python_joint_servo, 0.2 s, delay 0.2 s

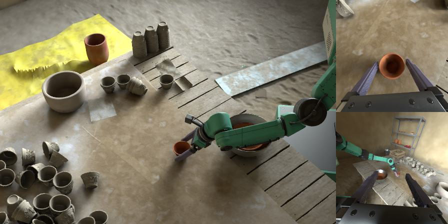R joints 47 56 -30 89 -46 76 -68, 457 -105 417, 8 96 -25, 100 -6 6, 80. L joints 33 41 -19 47 -117 45 -31, 616 383 36, 61 -7 -79, -11 -99 0, 80. Torso joints 497. Camera 452 1330 1250, 15 -67 -72, -98 -17 -4
right.servo_j([0.824, 0.978, -0.525, 1.556, -0.797, 1.328, -1.189])
right.gripper.move(0.080)
left.servo_j([0.583, 0.711, -0.337, 0.822, -2.035, 0.793, -0.535])
left.gripper.move(0.080)
torso.move(0.497)

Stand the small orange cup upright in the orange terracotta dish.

right.servo_j([0.825, 0.977, -0.526, 1.555, -0.798, 1.329, -1.189])
left.servo_j([0.582, 0.711, -0.336, 0.820, -2.032, 0.791, -0.539])
left.gripper.move(0.055)
